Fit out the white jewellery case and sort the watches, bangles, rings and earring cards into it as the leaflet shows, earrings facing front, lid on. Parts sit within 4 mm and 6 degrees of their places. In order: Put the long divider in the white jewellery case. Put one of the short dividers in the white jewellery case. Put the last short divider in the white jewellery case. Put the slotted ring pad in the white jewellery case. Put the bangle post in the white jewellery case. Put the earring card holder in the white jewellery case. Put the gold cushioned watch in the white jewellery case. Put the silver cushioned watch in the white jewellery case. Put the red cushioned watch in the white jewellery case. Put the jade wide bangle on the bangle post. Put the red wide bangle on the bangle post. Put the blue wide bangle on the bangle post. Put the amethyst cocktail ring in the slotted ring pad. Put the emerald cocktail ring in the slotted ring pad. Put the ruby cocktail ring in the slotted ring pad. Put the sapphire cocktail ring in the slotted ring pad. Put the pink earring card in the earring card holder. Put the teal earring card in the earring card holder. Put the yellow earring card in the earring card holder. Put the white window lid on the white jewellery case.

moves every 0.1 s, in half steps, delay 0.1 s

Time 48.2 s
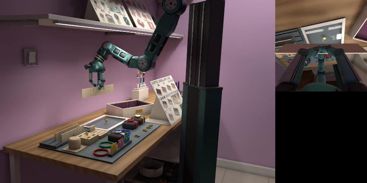C509 R441554652504600496592498539000t500494652i506503651m490506652e510516629

R558502598501510498500
R558500598501510498500
R560500596500510500500
R558500595500510500500
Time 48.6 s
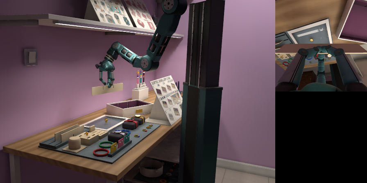C509 R454555672504600496595498532000t500494652i506503651m490506652e514515637

R558500595501510498500
R558500595501510498500
R558500595501508498500
R558500598501508498500
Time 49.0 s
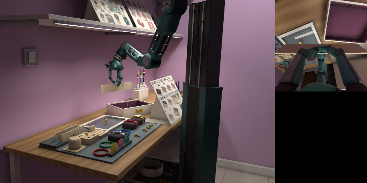C509 R466555692504600496597497526000t500494652i506503651m490506652e517512647

R558500598500508500500
R560500596500508500500
R558498592501508498500
R555498590503508500500
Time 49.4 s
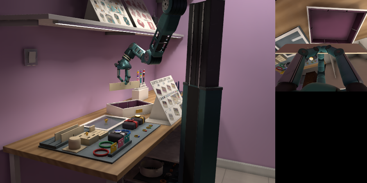C509 R479555712504600495598497520000t500494652i506503651m490506652e520506659

R544500571
R531502549500502500500
R516500525
hold
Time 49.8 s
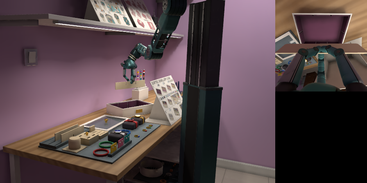C509 R486555724503600495598498518000t500494652i506503651m490506652e523500668

hold
hold
hold
R500500500
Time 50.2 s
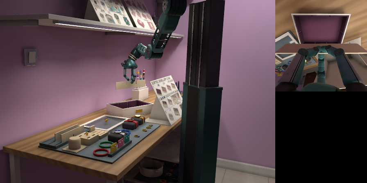C509 R486555724504600495598497518000t500494652i506503651m490506652e523500667

R500504500
R500516500e500516497
R500530500e500534497
R500544500e500546497
R500552500e500548497
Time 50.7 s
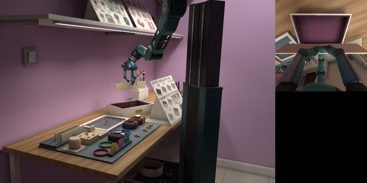C509 R486560724504600495598497518000t500494652i506503651m490506652e523506667

R500558500e500548497
R500554500e500548497
R500546500e500546497
R500544500e500546497
